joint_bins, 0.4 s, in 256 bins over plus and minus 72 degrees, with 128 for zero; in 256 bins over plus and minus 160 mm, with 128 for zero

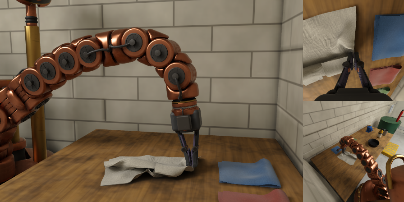R joints -54 17 9 7 -11 30 -94, 573 442 34, 11 9 -99, 73 67 15, 2. Torso joints 447. Camera 1121 -24 297, -84 52 -15, 53 85 0

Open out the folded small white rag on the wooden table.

128 128 128 128 128 128 127 3 128
